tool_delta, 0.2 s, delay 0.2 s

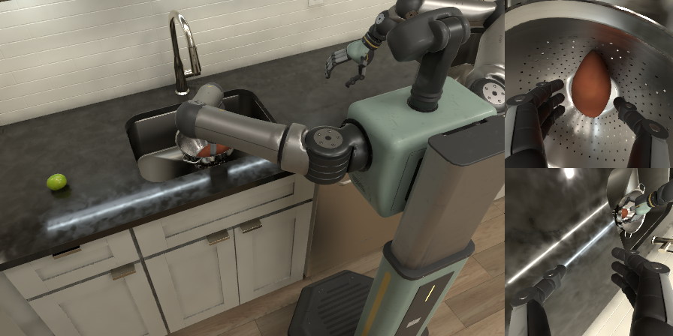R 285 789 1236, -53 85 5, -85 -53 7, 70, tips 0 -44 145, 23 42 146, 0 43 147, -23 43 147. L -167 1066 1193, -10 96 27, 2 27 -96, 76, tips 0 48 145, 23 -46 147, 0 -46 147, -23 -45 147. Camera 1855, -1 70 71, 100 2 0

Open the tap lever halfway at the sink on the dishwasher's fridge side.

R500500500500500500501t500500500i500500500m500500500r500500500 L498500500500500500501t500500500m500500500r500500500
